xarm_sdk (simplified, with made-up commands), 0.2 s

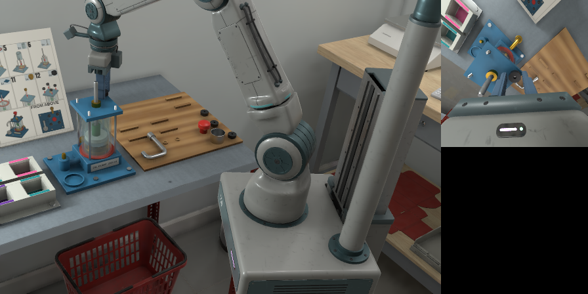R 469 -329 1050, 0 0 -100, -23 -97 -1, 32. Base. Camera 406 967 1750, -17 -82 -55, -99 13 12
arm.set_servo_cartesian([469.0, -329.2, 1050.0, -179.7, -0.1, -13.2])
arm.set_gripper_position(250)
base.move(0.0, 0.0, 0.0)

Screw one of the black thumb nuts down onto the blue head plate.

arm.set_servo_cartesian([469.1, -329.2, 1049.9, -179.7, -0.1, 16.8])
